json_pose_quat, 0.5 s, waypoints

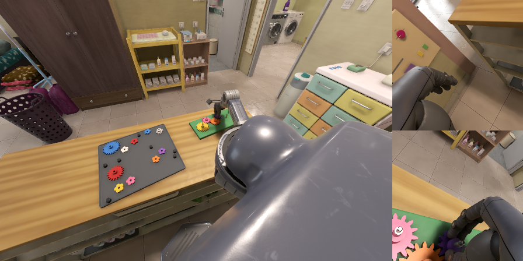R 407 -660 844, 0 0 -100, 74 -67 0, 17, tips 14 29 124, 24 58 125, 6 63 126, -10 43 56, -22 41 51. L 331 410 875, 0 0 -100, -87 -50 0, 96, tips 15 12 123, 21 -106 124, 4 -106 125, -13 -107 122, -28 -104 102. Base. Head -50 48. Camera 83 -61 1419, 43 -51 -74, -76 -65 0
{"right": {"position": [0.407, -0.660, 0.844], "rotation": [0.001, -0.914, -0.406, 0.000], "gripper": 0.017, "thumb": [0.014, 0.029, 0.124], "index": [0.024, 0.058, 0.125], "middle": [0.006, 0.063, 0.126], "ring": [-0.010, 0.043, 0.056], "little": [-0.022, 0.041, 0.051]}, "left": {"position": [0.331, 0.410, 0.875], "rotation": [0.001, -0.866, 0.499, 0.002], "gripper": 0.096, "thumb": [0.015, 0.012, 0.123], "index": [0.021, -0.106, 0.124], "middle": [0.004, -0.106, 0.125], "ring": [-0.013, -0.107, 0.122], "little": [-0.028, -0.104, 0.102]}, "base": [0.000, 0.000, 0.000], "head": [-0.865, 0.835]}

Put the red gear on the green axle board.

{"right": {"rotation": [-0.001, -0.914, -0.405, -0.002], "gripper": 0.024, "thumb": [0.014, 0.027, 0.125], "index": [0.024, 0.065, 0.125], "middle": [0.006, 0.067, 0.126], "ring": [-0.010, 0.040, 0.064], "little": [-0.021, 0.039, 0.057]}}
